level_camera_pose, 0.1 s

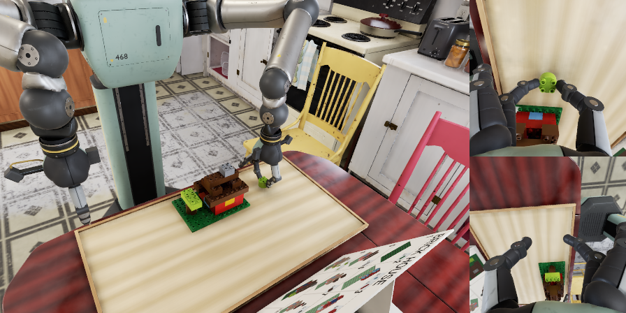R -292 482 445, 0 100 0, -55 0 83, 52, tips 0 -36 144, 23 102 129, 0 34 146, -23 102 129. L 133 609 709, 1 100 1, 58 0 -82, 25, tips 0 22 144, 23 -91 139, 0 -20 145, -23 -92 138. Base. Camera 1411, 4 60 80, 100 -7 0
R427621361500600500445500583052t500500500i500500500m500500500r500500500 L533652427501600501558500418025t500500500i500500500m500500500r500500500 B500500500

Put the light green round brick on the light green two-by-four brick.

R427621361500600500445500583053t500499500 L532643426501600501558500418010t500476490i500506503m500534483r500506503
